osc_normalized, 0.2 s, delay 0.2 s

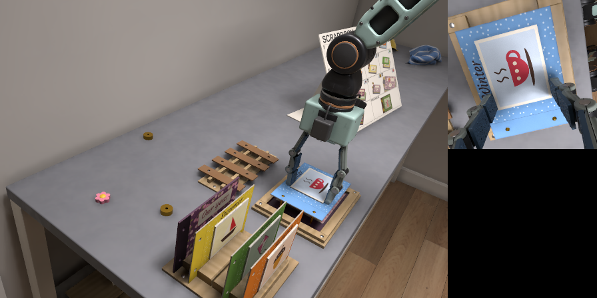R 409 -46 60, 0 3 -100, -100 -2 0, 75. Camera 223 599 519, 45 -72 -53, -80 -59 11

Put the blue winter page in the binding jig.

[0.000, 0.000, -0.019, 0.000, 0.000, 0.000, 0.04]
